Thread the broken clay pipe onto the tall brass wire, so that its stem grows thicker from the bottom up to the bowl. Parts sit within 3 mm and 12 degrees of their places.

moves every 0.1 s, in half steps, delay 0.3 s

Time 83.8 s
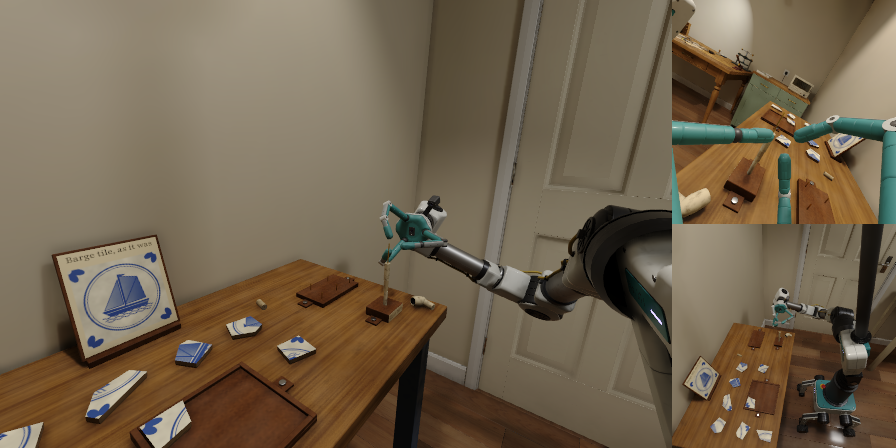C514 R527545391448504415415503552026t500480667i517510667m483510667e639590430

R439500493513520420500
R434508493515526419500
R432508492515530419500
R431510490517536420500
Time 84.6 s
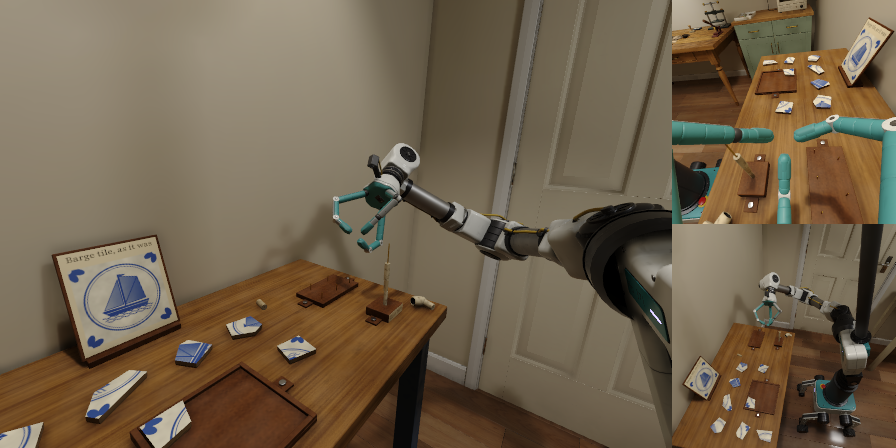C514 R508545391457554428452554569026t500480667i517509667m483510667e615557450

R427512485526554434500
R427512485527558438500
R427516483531560443500
R427516483535564448500
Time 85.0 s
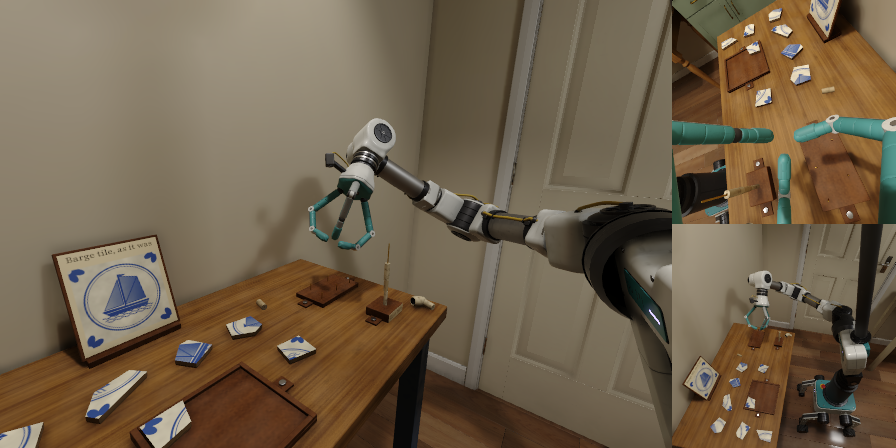C514 R497549390468577445495557582026t500480667i517509667m483510667e594544451

R428516480536566452500e382414439
R430518480538566456500e392406431
R432524481539566459500e405396425
R435536484538560468500e417404423
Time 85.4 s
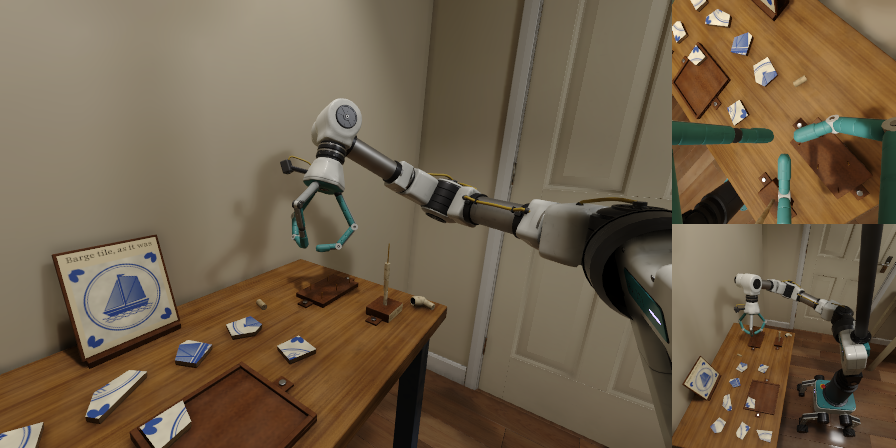C514 R485553390481593468539537584026t500480667i517509667m483510667e573530445

R436548486534550476500
R440568486523532486500
R447584488
R458582489
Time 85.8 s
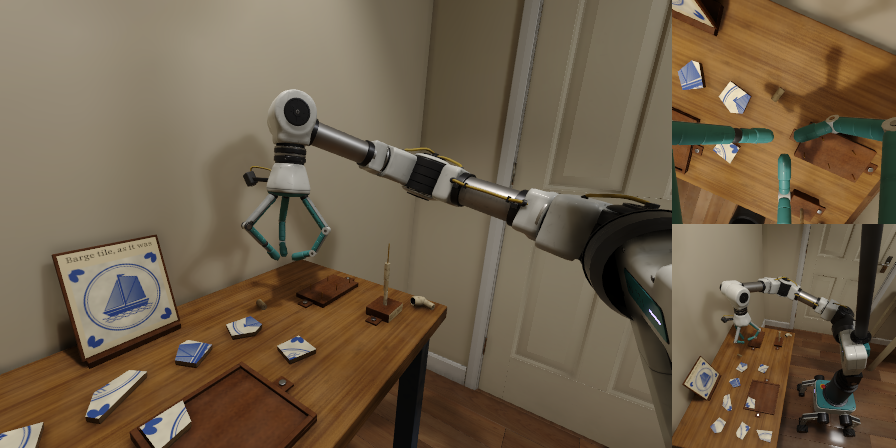C514 R475558388496600492572508569026t500480667i517509667m483510667e556514433

R472566493503502501500
R483540493
hold
hold
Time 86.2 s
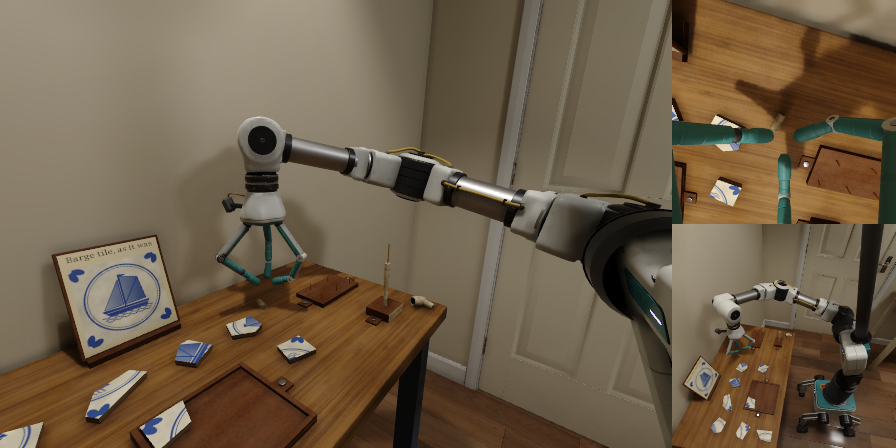C514 R467571388501600499579500561026t500480667i517509667m483510667e547513425

hold
hold
R501510496
R501522496
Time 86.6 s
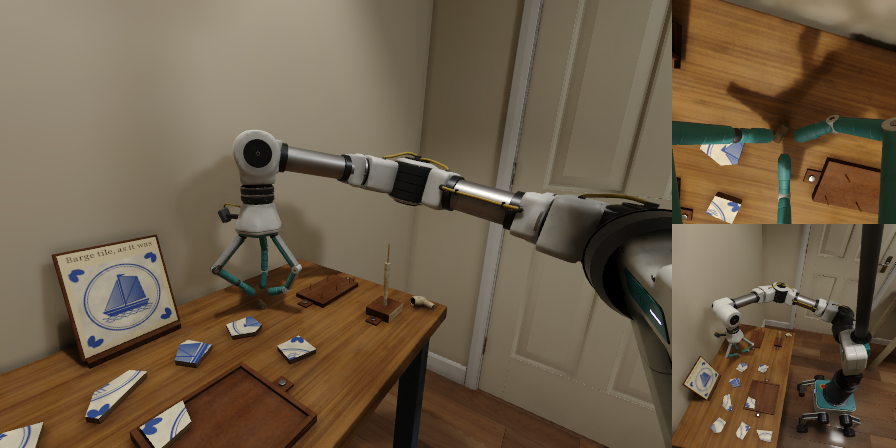C514 R465575387500600500579500561026t500480667i517509667m483510667e545516424

R501530496
R501530497501500502500
R501526497
R501522497
hold
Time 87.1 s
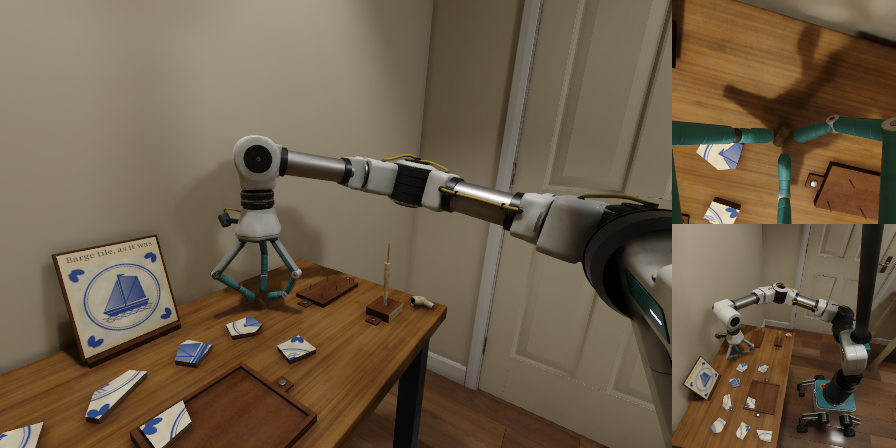C514 R465578387500600500579500561026t500480667i517509667m483510667e545517425

hold
hold
R501498497
hold
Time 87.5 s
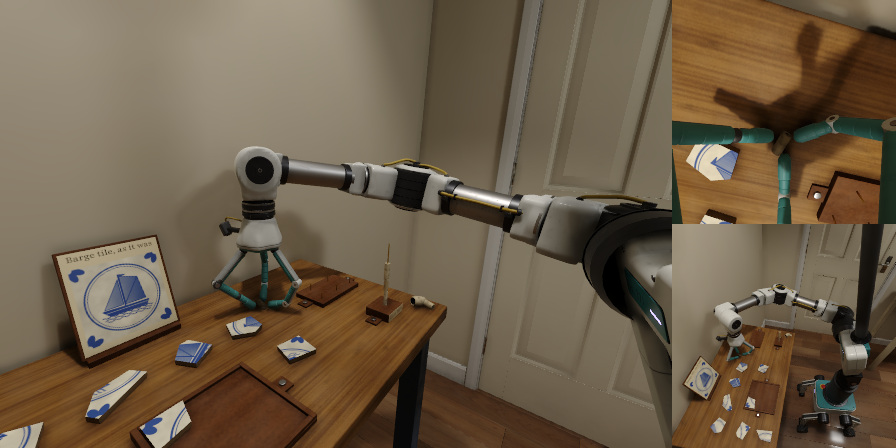C514 R465582387499600500579500561026t500480667i517509667m483510667e546520425

hold
hold
R501498497
R501500497
hold
R501502497
Rt500500501
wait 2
Rt500504501i496498500m504497500
hold
R502500499t500504500i496498500m504497500
Rt500504500i496498500m504498500
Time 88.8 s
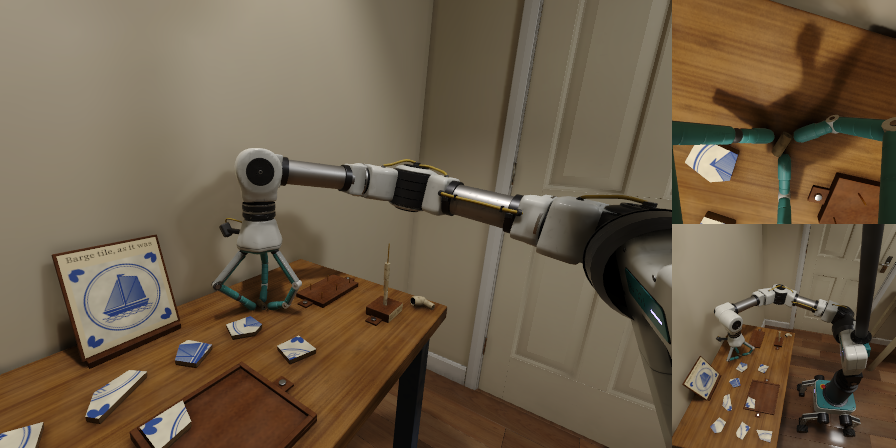C514 R465582387499600500579501561026t500481667i517509667m483510667e546520426

Rt500504500i496498500m504498500
Rt500500501i499499500m500499500
Rt500502499i497497498m502498498
Rt500503498i496496497m504497497
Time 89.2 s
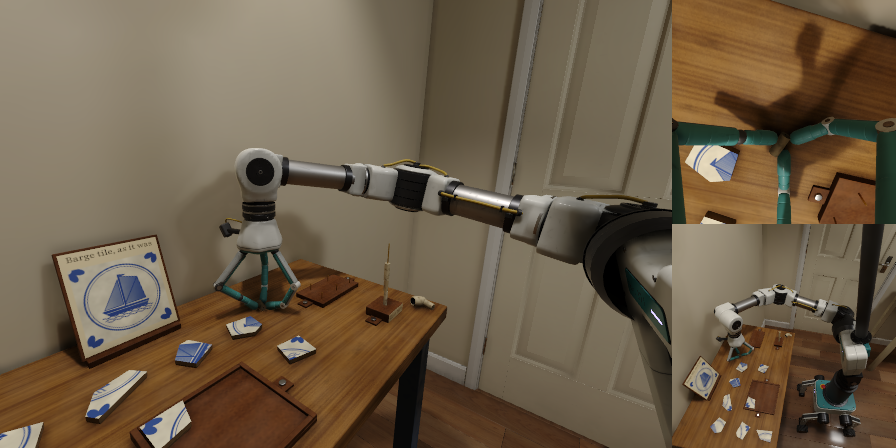C514 R465582387499600500579501561015t500486667i512507668m488507667e546520426

R501500497
Rt500504498
hold
hold
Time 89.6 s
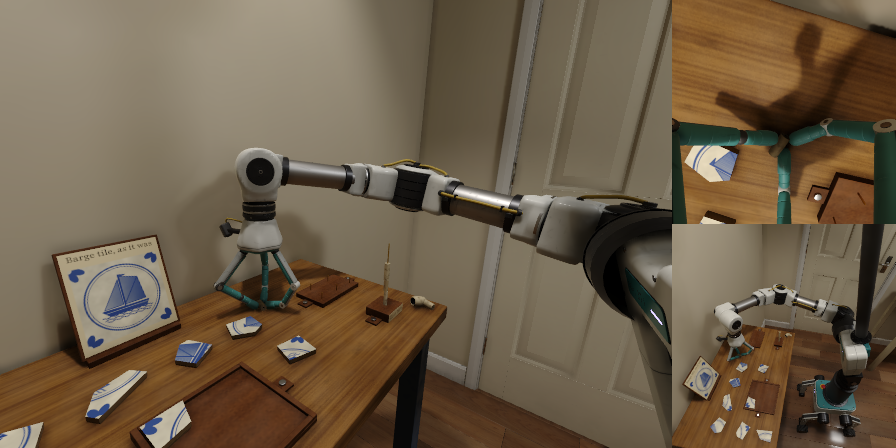C514 R465582387499600500579501561012t500486667i510507667m490506667e546520426

R501494497m501498500
R501490497
R499482498
R499476498
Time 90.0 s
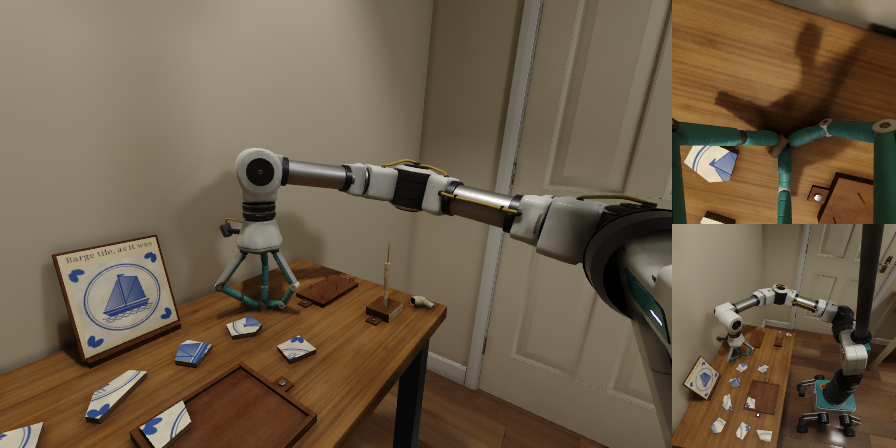C514 R465582387499600500579501561011t500486667i510507667m491506666e546520426

R501470497
R501468497
R501474497
Ri497496498m501497499
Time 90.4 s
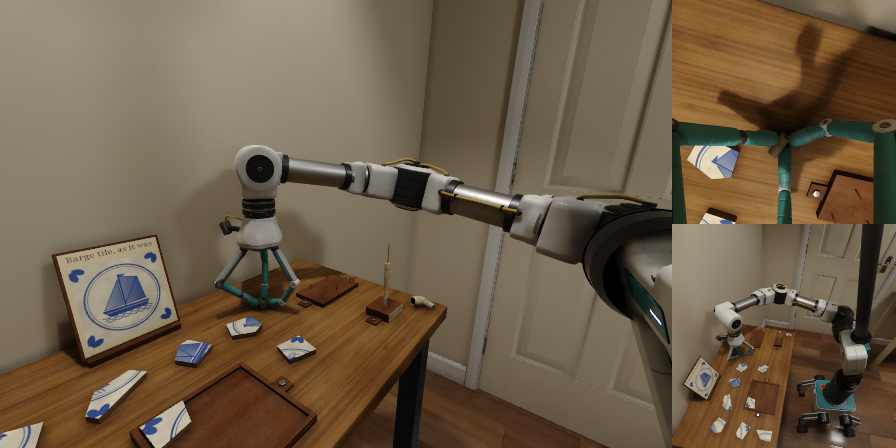C514 R465580387499600500579501561011t500486667i510507667m491506667e546519425

hold
hold
hold
R501490497
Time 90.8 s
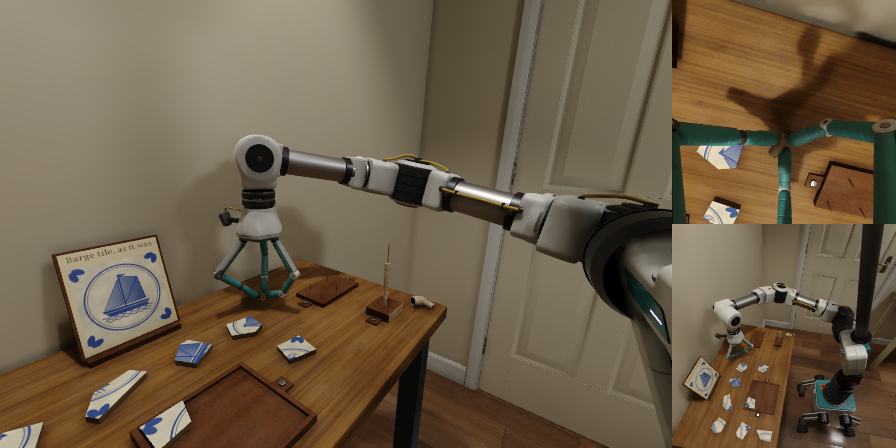C514 R465577387499600500579501561011t500486667i510507667m491506667e546517425

R501484497
R501476497
R501474497
R501480497i498495498m500497499
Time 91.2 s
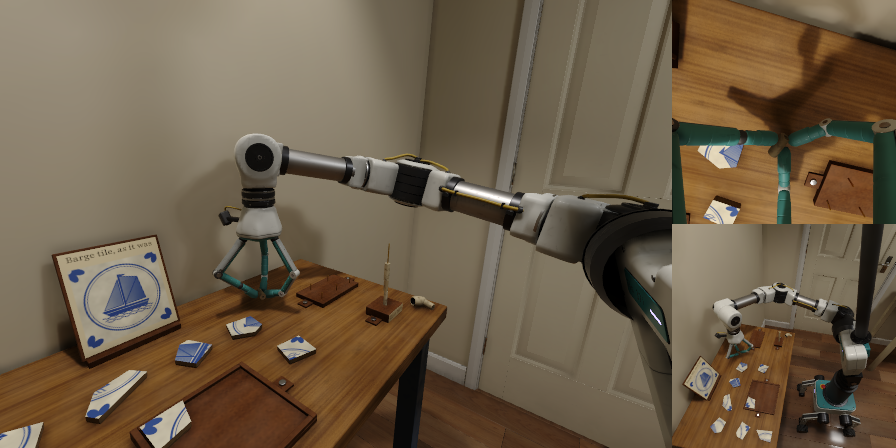C514 R465576387499600500579501561011t500486667i510506667m491506667e546517425

hold
R501494496
hold
hold
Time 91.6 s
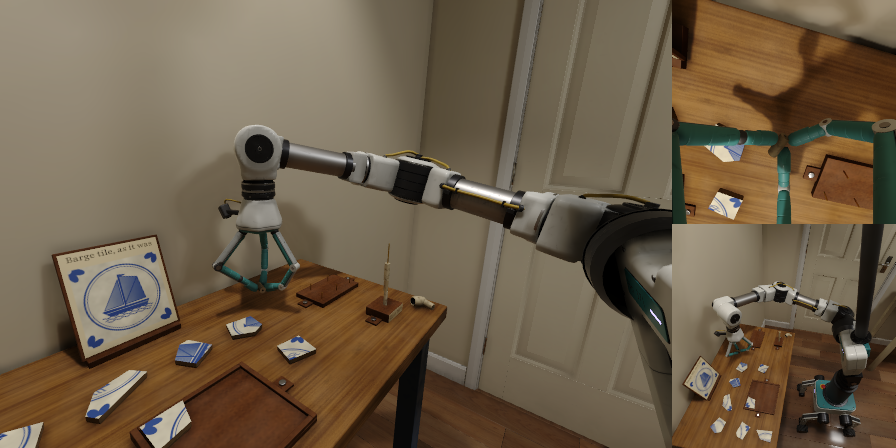C514 R465573387499600500579501561012t500486667i510506667m490505667e546515424

R501482497
R501464497500498500500
R509434497496494501500
R520416497491486505500
R535416499480468515500
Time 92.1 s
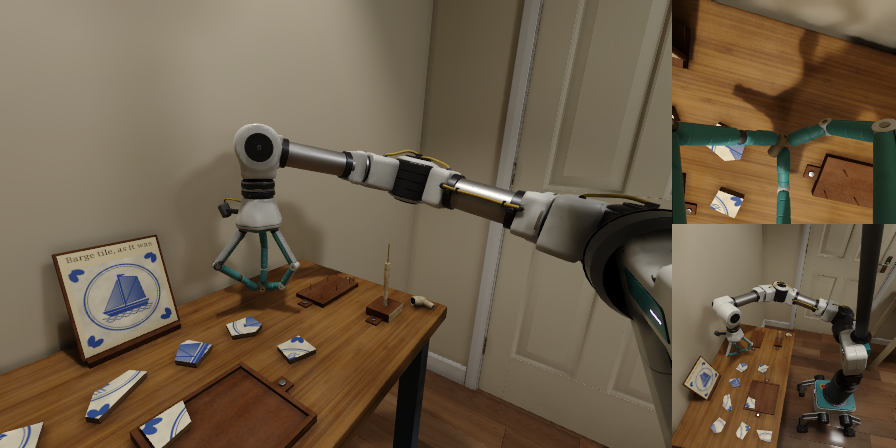C514 R465572387499600500579501561012t500486667i510506667m490505667e546515424

R547432501470452525500
R558448502465440533500
R564458502462434538500
R568460500464434544500
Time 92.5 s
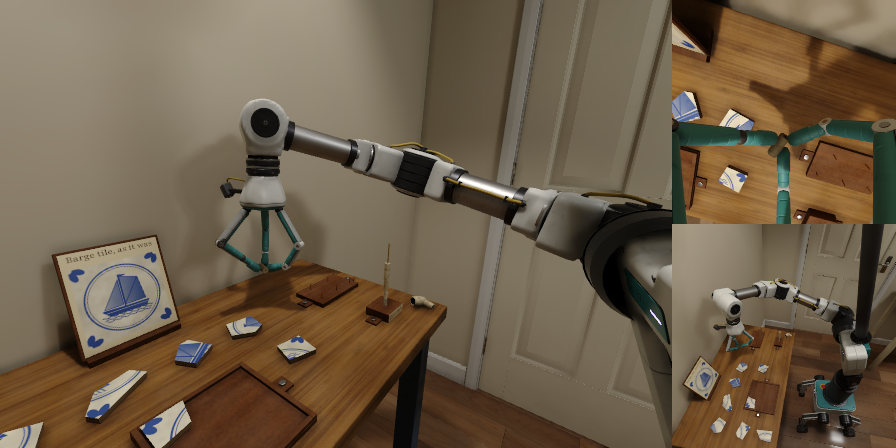C514 R467561386497600496574505567012t500486667i510506667m490505667e549511426

R568462500467434547500
R567464498469438553500
R567464498472440556500
R567466498474442560500
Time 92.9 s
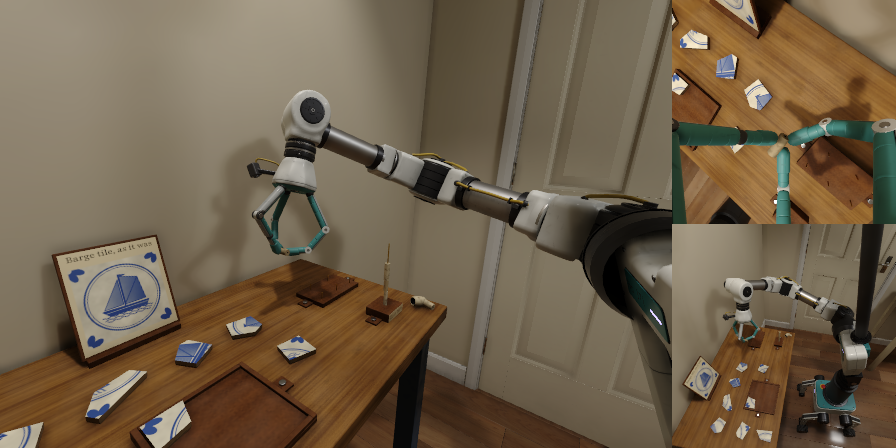C514 R476553385483595473544532584012t500486667i510506667m490505667e564518439

R567466498477446563500
R566468496478448567500t500505497i498496498e615578527
R566468495481452570500
R566468495482456572500
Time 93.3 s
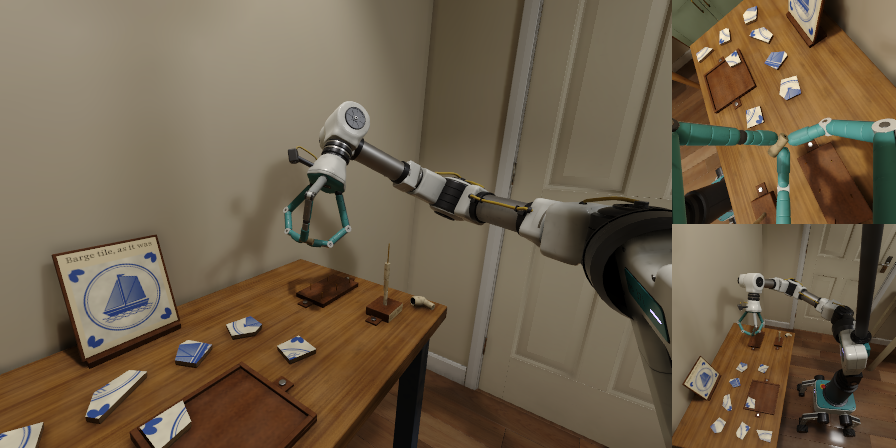C514 R486547384469581450501553585012t500486667i510506667m490505667e581531448

R564468495483460575500
R564468495484464577500
R564468495487468580500
R563470493488474582500
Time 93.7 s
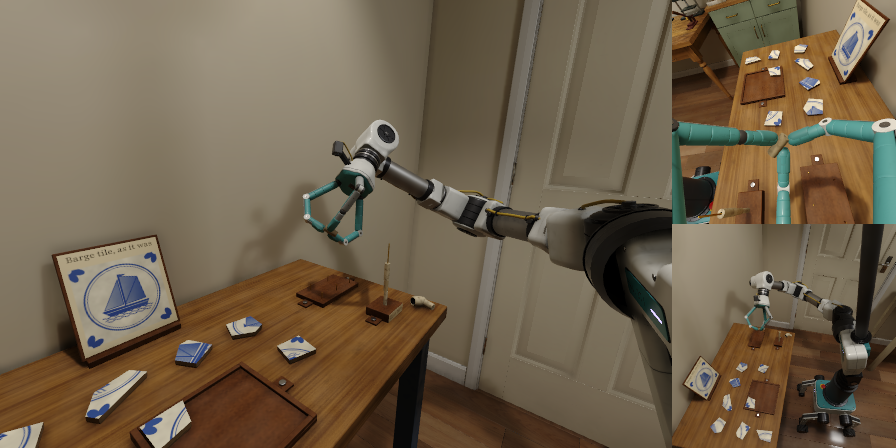C514 R496540383458560432458553573012t500486667i510506667m490505667e600543452

R563472491488478584500
R560476490490484584500
R556484491491488579500e571598455
R554498490491492562500e552604448
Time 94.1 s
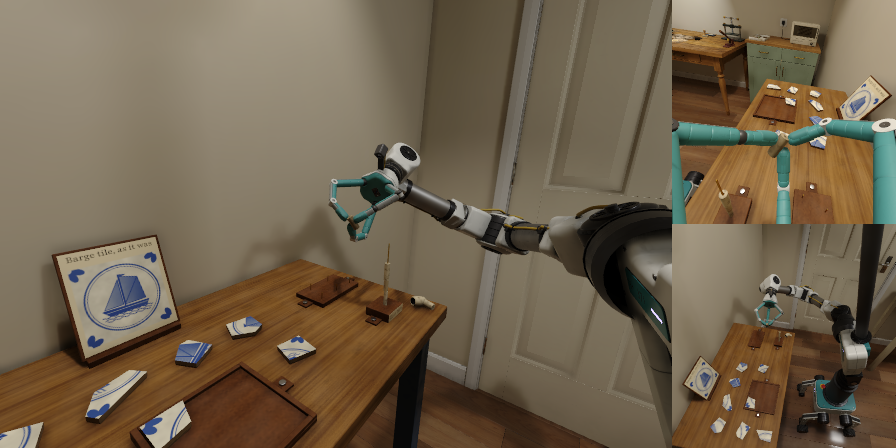C514 R506534382451534420426532559012t500486667i510506667m490505667e617554451

R550514492493496542500e538604445
R544528493497498522500e527590449
R536532494e518574454
R523526494e509550470
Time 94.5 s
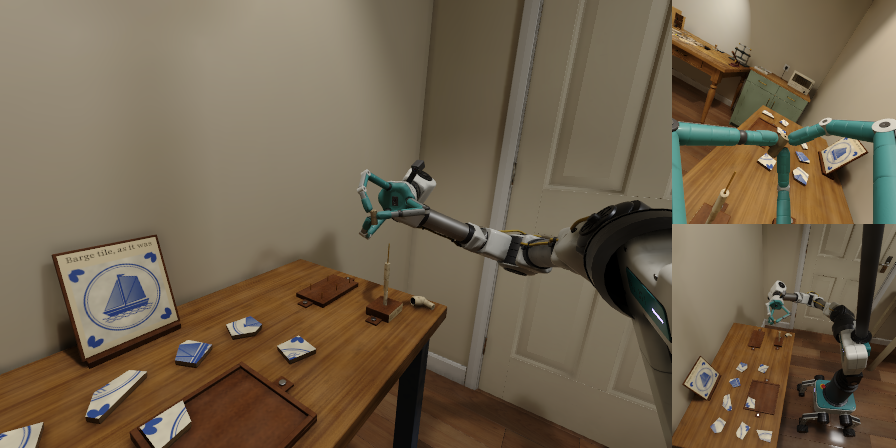C514 R515529380448508415415499552012t500486667i510506667m490505667e630568445

Re502528482
hold
hold
hold
